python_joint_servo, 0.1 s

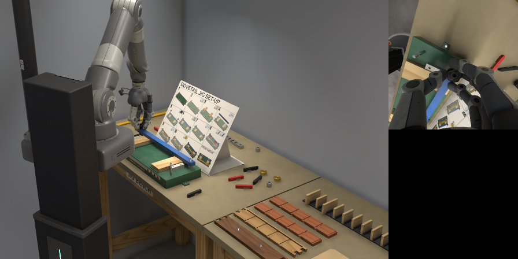R joints -13 43 12 100 -24 44 18, 579 214 98, 0 1 -100, 100 5 0, 29, tips 0 -24 175, 30 -3 172, 0 28 178, -30 -3 172. Torso joints 881. Base. Camera -1190 -1150 1053, 78 48 -40, 52 -85 0
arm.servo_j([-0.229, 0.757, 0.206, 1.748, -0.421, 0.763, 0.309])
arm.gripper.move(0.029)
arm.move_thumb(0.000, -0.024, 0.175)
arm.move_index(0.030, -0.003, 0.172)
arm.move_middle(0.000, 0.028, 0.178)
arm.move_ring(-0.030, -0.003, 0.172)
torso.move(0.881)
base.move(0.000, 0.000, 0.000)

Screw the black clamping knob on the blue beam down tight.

arm.servo_j([-0.316, 0.752, 0.093, 1.736, -0.297, 0.769, 0.680])
arm.gripper.move(0.014)
arm.move_thumb(0.000, -0.003, 0.166)
arm.move_middle(0.000, 0.007, 0.172)
